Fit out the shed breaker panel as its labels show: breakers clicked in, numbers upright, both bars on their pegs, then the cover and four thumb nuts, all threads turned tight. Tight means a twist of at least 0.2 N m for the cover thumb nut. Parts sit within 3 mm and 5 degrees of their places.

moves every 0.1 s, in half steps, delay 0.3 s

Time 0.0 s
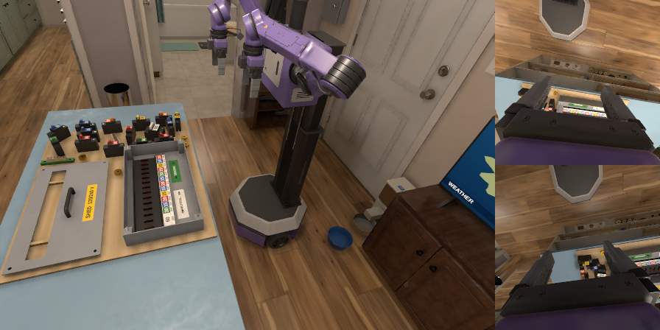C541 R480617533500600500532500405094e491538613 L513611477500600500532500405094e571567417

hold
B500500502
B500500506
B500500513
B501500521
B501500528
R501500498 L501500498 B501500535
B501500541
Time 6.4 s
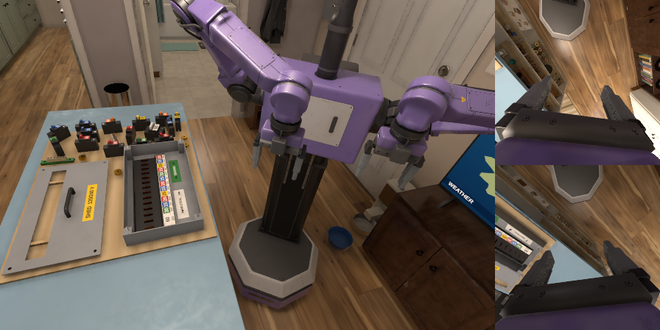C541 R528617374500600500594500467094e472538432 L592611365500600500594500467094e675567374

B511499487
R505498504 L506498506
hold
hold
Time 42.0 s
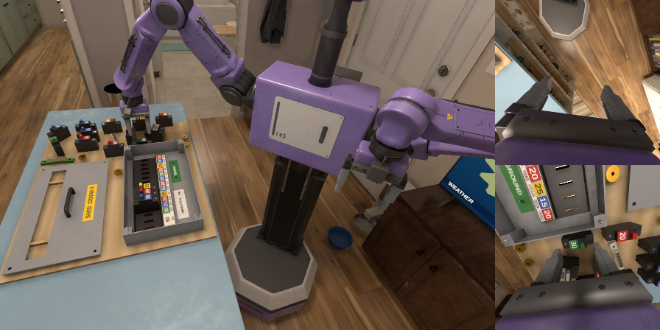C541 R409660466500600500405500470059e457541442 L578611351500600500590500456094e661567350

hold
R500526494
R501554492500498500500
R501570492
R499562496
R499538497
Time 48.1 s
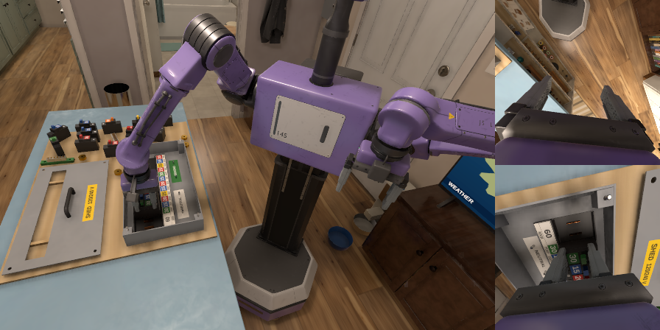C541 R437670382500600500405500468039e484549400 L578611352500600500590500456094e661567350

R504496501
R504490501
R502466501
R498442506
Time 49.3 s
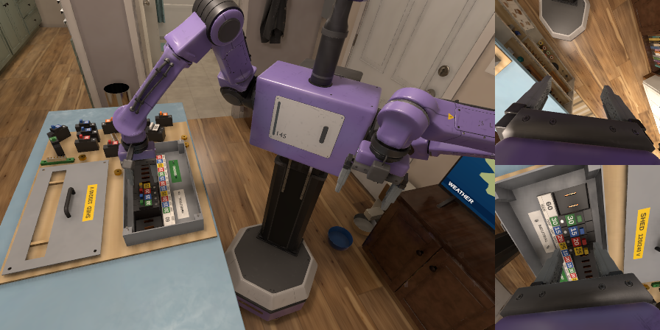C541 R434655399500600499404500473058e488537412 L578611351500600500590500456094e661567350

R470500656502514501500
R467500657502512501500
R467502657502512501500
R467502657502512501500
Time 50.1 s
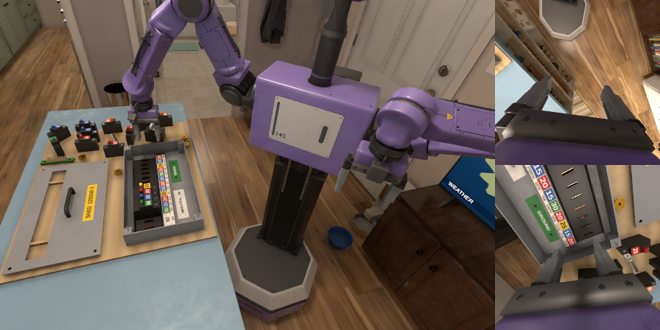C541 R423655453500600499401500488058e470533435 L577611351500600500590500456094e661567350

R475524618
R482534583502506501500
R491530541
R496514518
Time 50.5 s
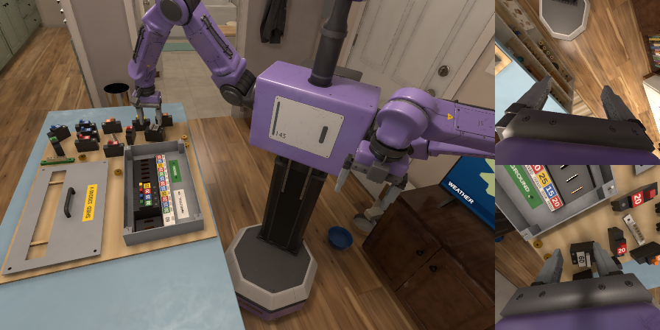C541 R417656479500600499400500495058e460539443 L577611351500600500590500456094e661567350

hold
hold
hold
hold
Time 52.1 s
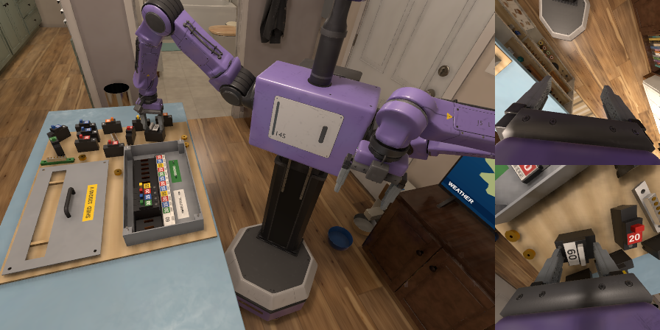C541 R415671490500600500400500498058e448548452 L577611351500600500590500456094e661567350

R500502500500500500460
R500502500500500500460
R500502500500500500490
R500496500500500500490
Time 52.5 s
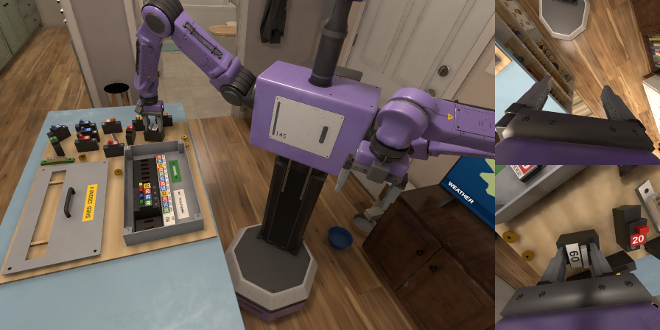C541 R415672490500600500400500498040e448549453 L578611351500600500590500456094e661567350

R500470500500500500490
R500434500
R500388500
R502358492
R511368453500496500500
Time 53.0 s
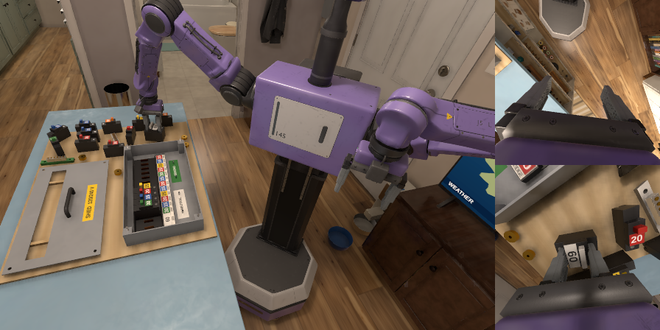C541 R415670490500600500400500498040e448549452 L577611352500600500590500456094e661567350

R521400408500494500500
R528446366501490498500
R532476346501488498500
R535494337499486497500
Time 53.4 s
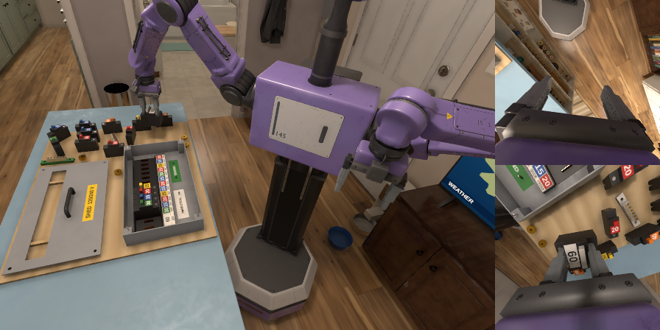C541 R416648486499600500400499497040e459539444 L578611352500600500590500456094e661567350

R535498335498488499500e582498419
R537500336498488499500
R538500334498488499500
R538500334498486499500
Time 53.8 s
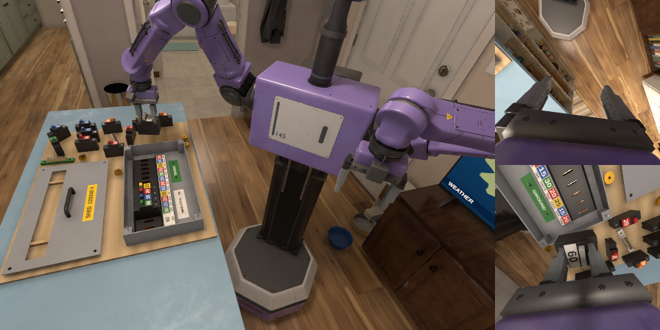C541 R421644460500600501401500490040e474534428 L577611351500600500590500456094e661567350

R536498333498486499500
R536500333498488499500
R536500333498488499500e552510475
R536500333498488499500e532502491
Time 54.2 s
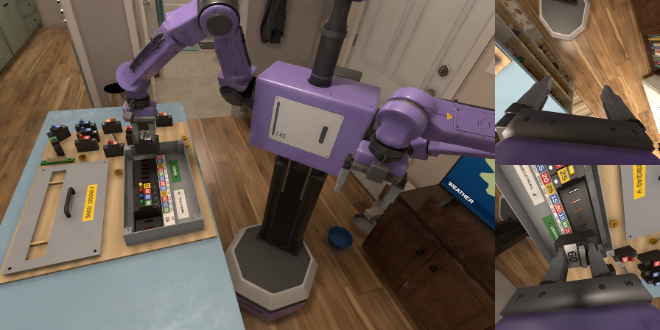C541 R427644431500600501402500483040e489535415 L577611351500600500590500456094e661567350

R536500333498486499500e510494507
R535502335498488499500e492496506
R534508341498488499500e477504499
R526522372498490499500e473514485
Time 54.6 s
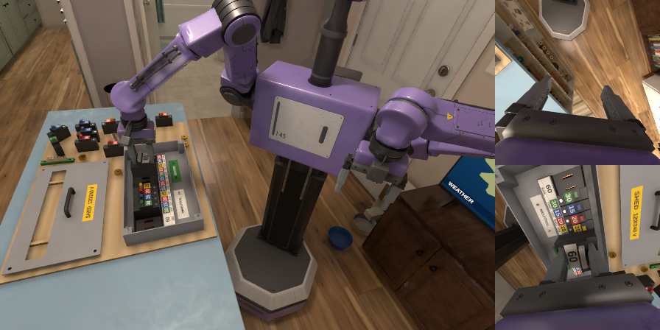C541 R433644403500600501403500475040e499537409 L577611351500600500590500456094e661567350

R520534412
R510530455
hold
hold
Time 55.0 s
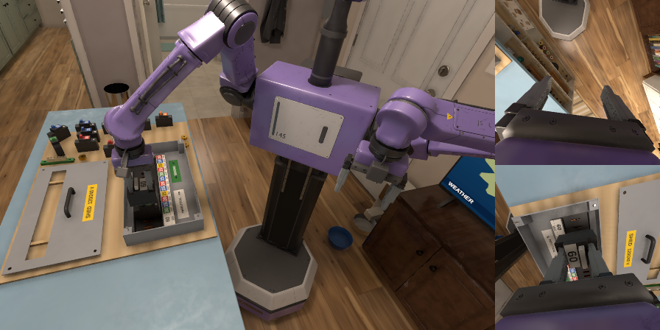C541 R439646377500600501405501469040e497538409 L577611351500600500590500456094e661567350

hold
hold
hold
hold
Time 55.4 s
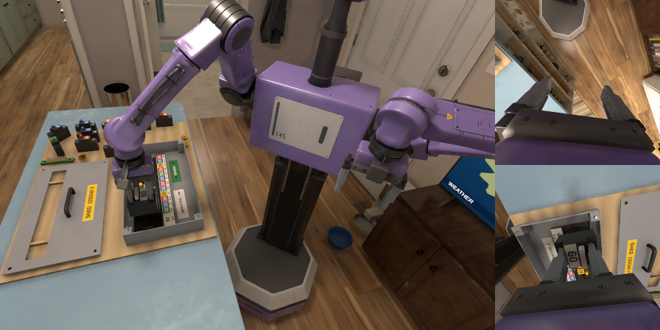C541 R440650374500600501405500468040e495540406 L577611351500600500590500456094e661567350

hold
hold
R503512499497498501500
R503528497
R503548497
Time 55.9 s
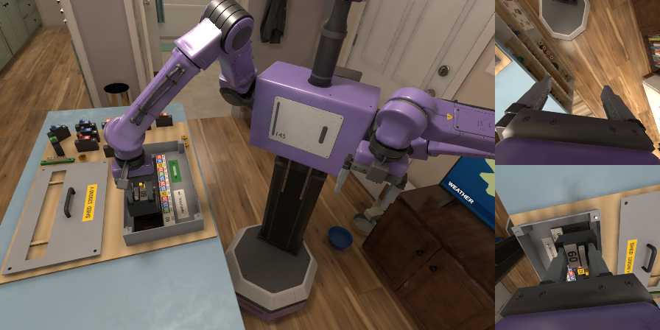C541 R440650374500600501405500468040e495540406 L577611351500600500590500456094e661567350

R500560500
R499566502
R499566502
R501556503
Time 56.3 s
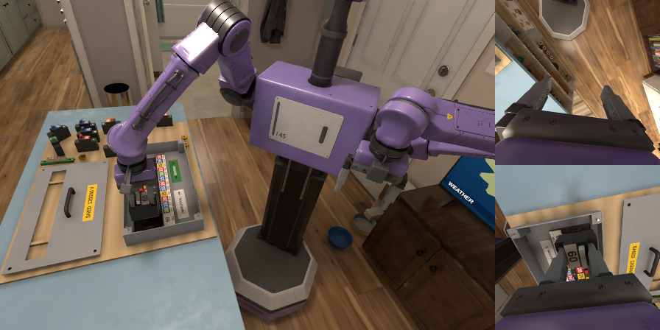C541 R440655373500600500405500467040e493542405 L577611351500600500590500456094e661567350

R501544503
R500534500
R500530500
R500528500
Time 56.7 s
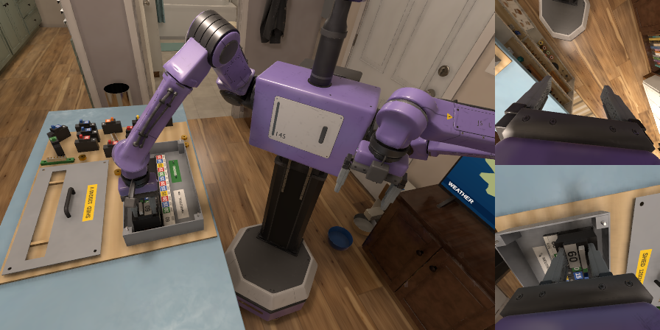C541 R440666374500600500405500467040e488547401 L577611351500600500590500456094e661568350

R498526499
R498528499
hold
hold
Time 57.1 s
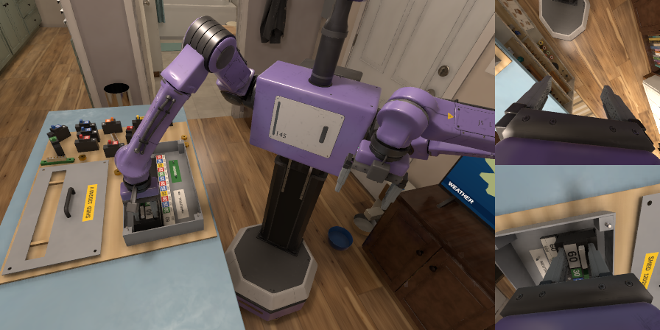C541 R440670374500600500405500467040e486550399 L578611352500600500590500456094e661567350

hold
R498514499
R498506499500500500519
R498502499
R504500501
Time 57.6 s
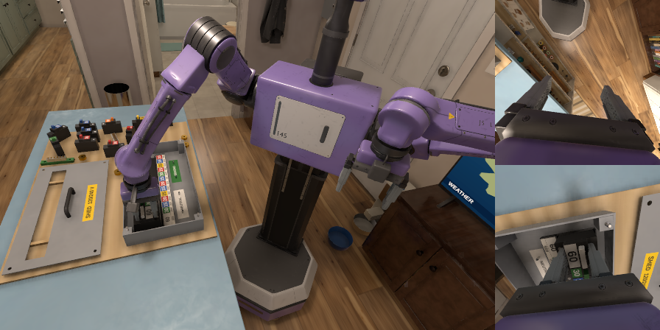C541 R440670374500600500405500467040e485550399 L578611352500600500590500456094e661568350

R506498502
R504492501
R500472500
R498448499
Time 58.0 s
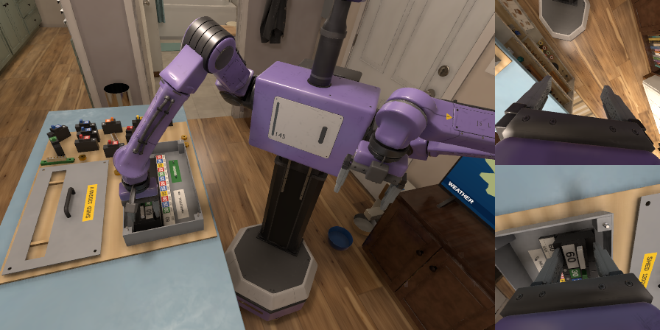C541 R440670374500600500405500467059e486550399 L577611351500600500590500456094e661568350

R500416500
R500396500
R502400501
R501422503
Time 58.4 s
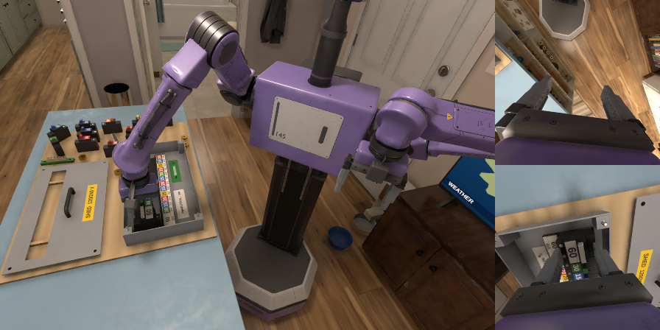C541 R440665373500600500405500468059e488547400 L577611351500600500590500456094e661567350

R499456502
hold
hold
hold
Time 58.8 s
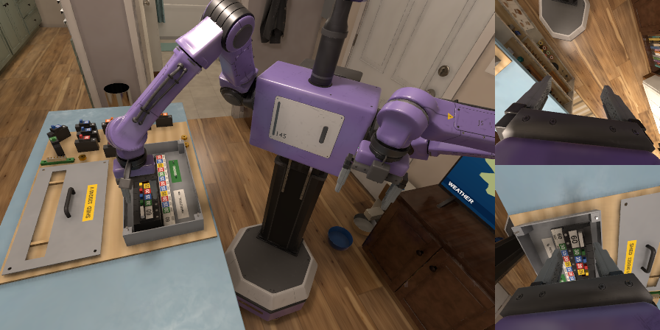C541 R440648374499600500405499467059e495540407 L578611351500600500590500456094e661567350

hold
B500500501
B500500505
B500500514
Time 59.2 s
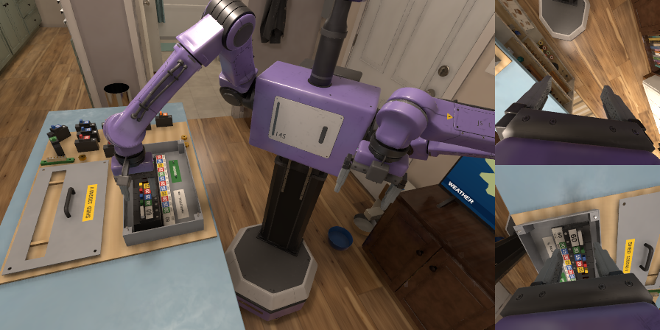C541 R440647374500600500405500468059e496539408 L577611351500600500590500456094e661567350

B500500525
R503500497 B499500536
L504500499 B499500545
B499500553
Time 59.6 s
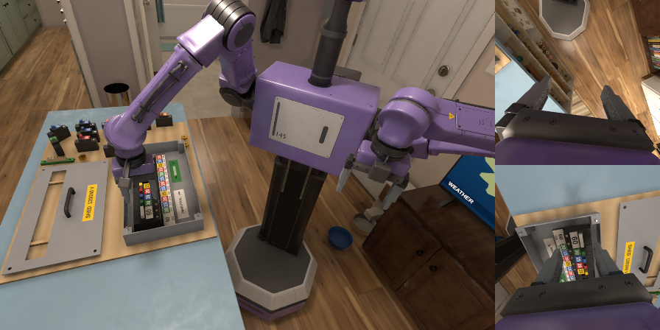C541 R441647371500600500406500465059e496539407 L579611352500600500591500458094e662567352

B499500561
R500500500 B499500569
B499500575
R503498499 B499500579
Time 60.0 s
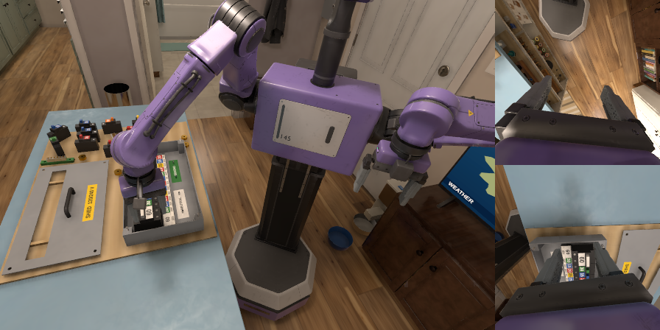C541 R452647355500600500412500453059e501539399 L591611355500600500596500471094e672568364

L502500501 B499500584
L501500503 B499500586
B499500587
B498500587
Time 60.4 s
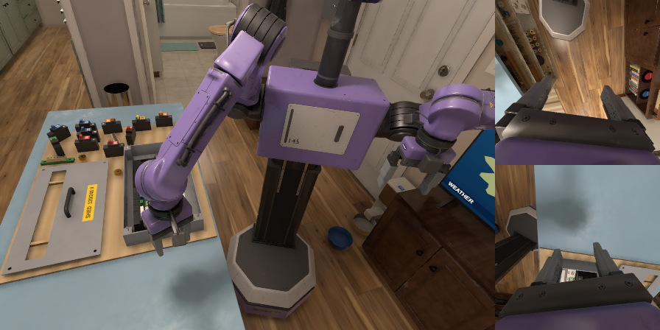C541 R473647334500600500423500436059e511539387 L609611363500600500600500491094e686568388

B499500585
B499499583
B499499578
B499499574
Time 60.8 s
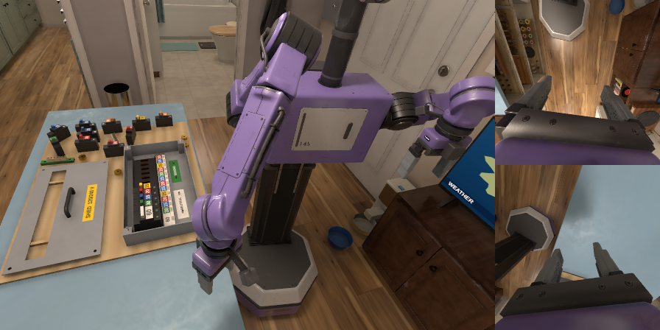C541 R502647315500600500441500419059e526539377 L627611377500600500599500516094e695568420

B500499566
R497500501 B500499559
B500499551
B500499542
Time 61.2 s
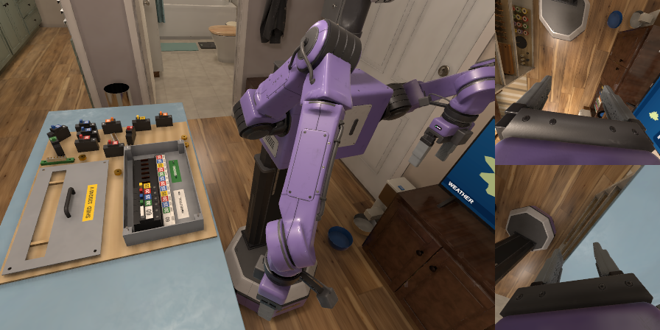C541 R531647305500600500460500408059e541539370 L640611392500600500593500537094e697568450

L498500499 B500499532
R498500499 B500499522
R496500499 L499500497 B500499511
B497499502
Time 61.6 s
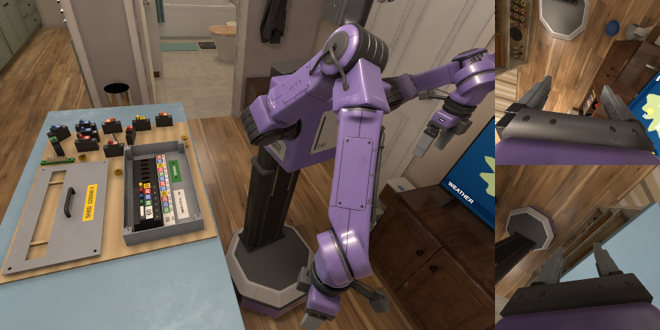C541 R549647302500600500473500404059e552539368 L646611403500600500587500549094e694568469

R496502499 B490499497
B481499492
B471500486
B461500479
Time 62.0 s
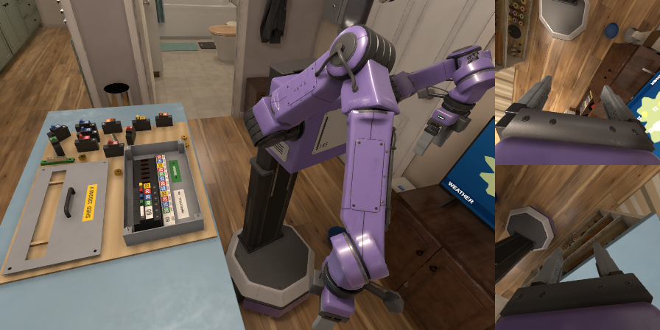C541 R553647302500600500476500403059e555539367 L647611406500600500586500552094e693568475

R494496505 L494498505 B452501475
B444502473
B438502471
B433503472
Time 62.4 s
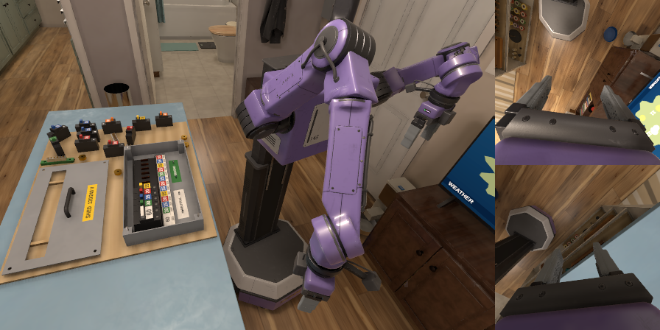C541 R545647313500600500475500403059e549539376 L640611415500600500586500551094e687568483

B429503472
B426504471
B424504474
R499500502 B424504475
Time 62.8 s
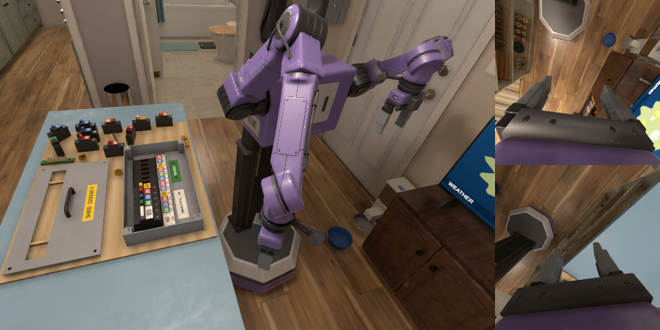C541 R524647336500600500469500405059e533539398 L625611432500600500589500545094e677567497

B426503478
B429503480
L503500499 B433503482
R503500497 B437503483
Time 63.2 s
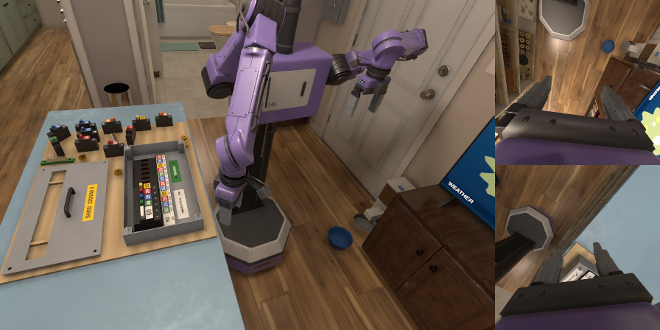C541 R501647366500600500462500408059e514539427 L608611455500600500592500539094e666567514

B444502487
B452502490
B460502492
B469502493
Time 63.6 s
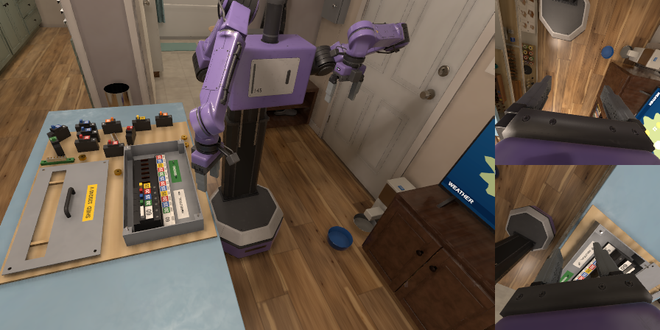C541 R483647393500600500457500410059e500539454 L596611475500600500594500533094e656567532

B479502497
B489501500
hold
hold
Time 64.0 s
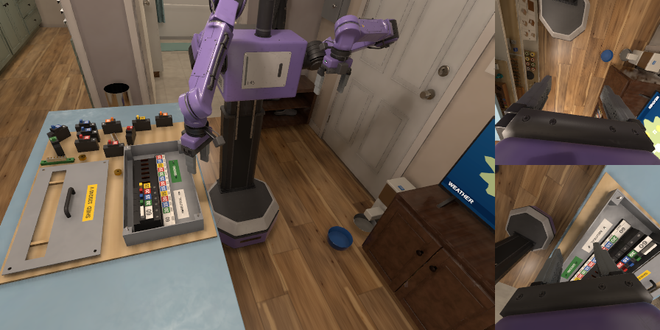C541 R475647409500600499454500411059e492539471 L589611488500600500595500530094e651567543

hold
hold
hold
hold
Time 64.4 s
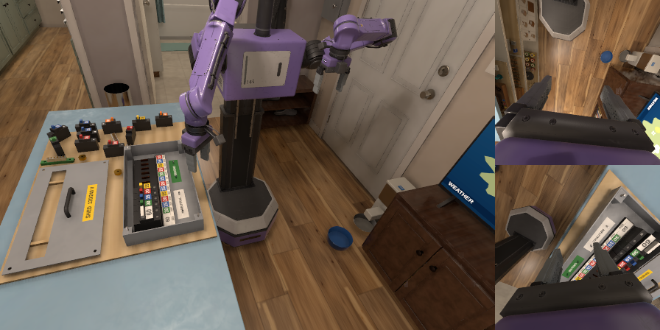C541 R475647410500600500455500411059e491539473 L589611489500600500595500531094e650567547

hold
hold
R472502514500504500500 B500500500
R442504530500510500500
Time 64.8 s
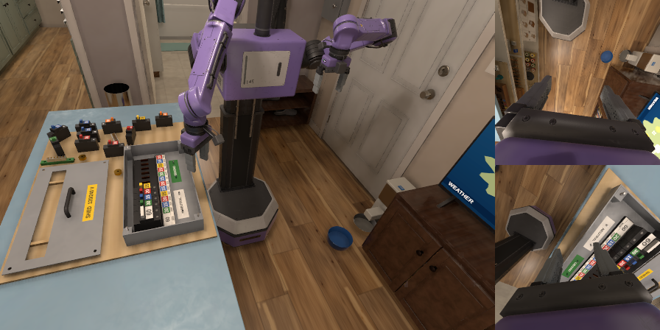C541 R474647410500600500454500411059e491539473 L589611489500600500595500531094e650567546

R402506553500518500500
R376508566500522500500
R361508576500526500500
R356510578500526500500
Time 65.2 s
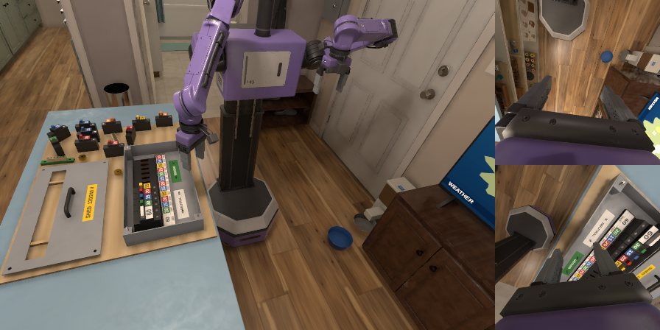C541 R469648413500600500451500413059e489538474 L589611489500600500595500531094e650567546

R356510578500526500500
R356510578502526501500
R354510578501526503500
R354508578501526503500
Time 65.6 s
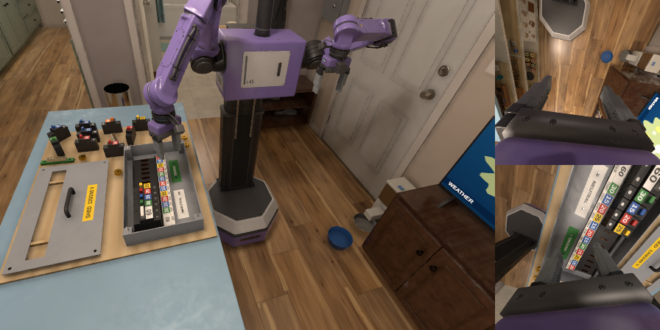C541 R445649426501600499439500421059e479534475 L589611489500600500595500531094e650567546

R354510578501526503500
R354508578501526503500
R352510577501528503500
R352510577501528503500e416524492
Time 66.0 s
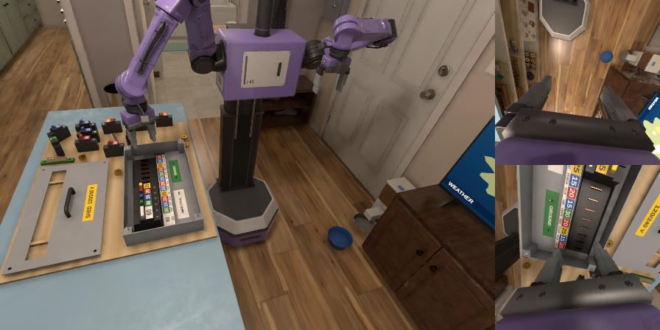C541 R420651439501600500427500432059e465533475 L589611489500600500595500531094e650567546

R354510578499526502500e418532489
R353508579499526502500e422540482
R353508579501526503500e417548484
R352508577501526503500e413554491
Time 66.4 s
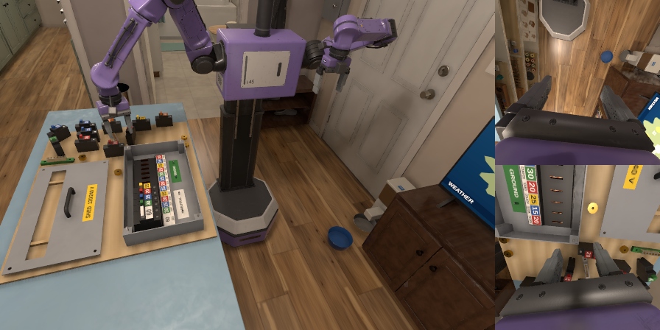C541 R394653453501600500417501445059e449536474 L589611489500600500595500531094e650567546

R353512575501526503500e410564493
R359516573499524502500e410568501
R389528559501520503500e420564506
R425536539499514502500e438552510
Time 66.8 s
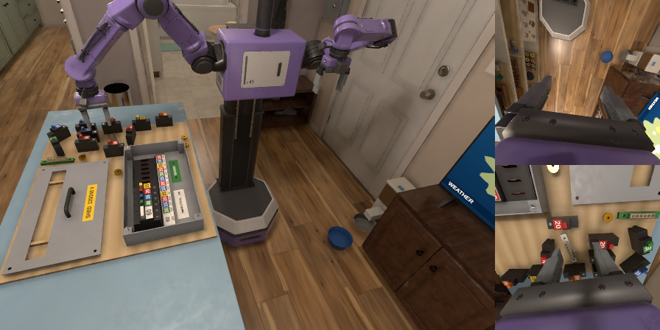C541 R369654466501600500409501458059e434543472 L589611489500600500595500531094e650568546

R460530519e465532506
Re485516501
hold
hold
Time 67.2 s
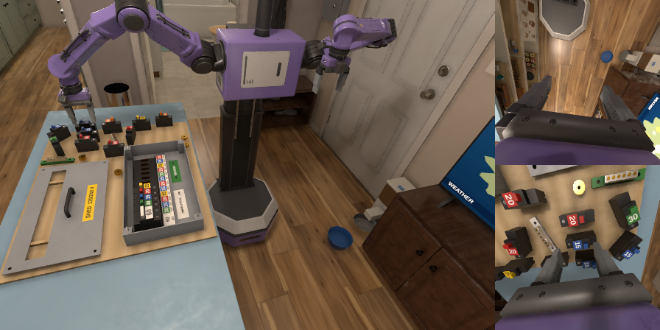C541 R351660476501600500405501469059e420554473 L589611489500600500595500531094e650568546

hold
hold
hold
R499528502
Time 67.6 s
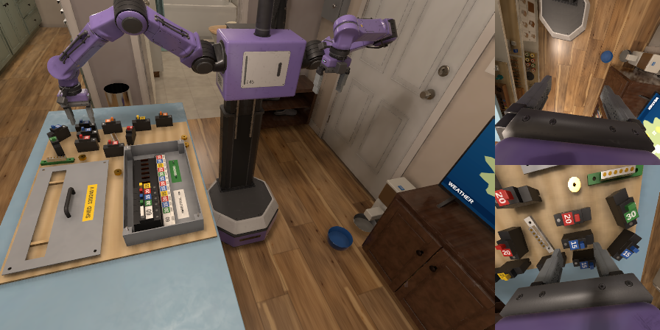C541 R350660476500600500405500470059e418556473 L589611489500600500595500531094e650567546

R498554506
R498570506
R495560503502500501500
R498538499
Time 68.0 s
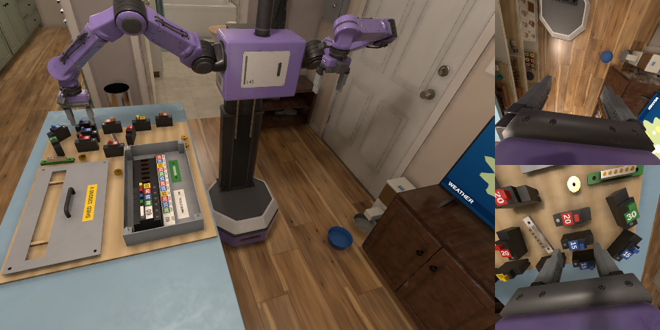C541 R350663476500600500405500469059e418557473 L589611489500600500595500531094e650567546

hold
hold
R502502501500500500460
R500502500500500500460
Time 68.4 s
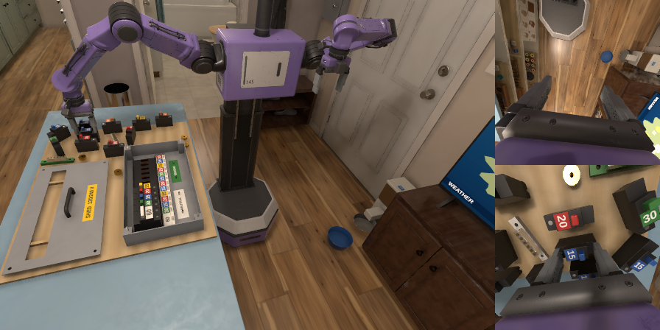C541 R349672477500600500405500469059e413563473 L589611489500600500595500531094e650567546

R498502499500500500460
R498502499500500500490
R498498499500500500490
R500476500500500500490
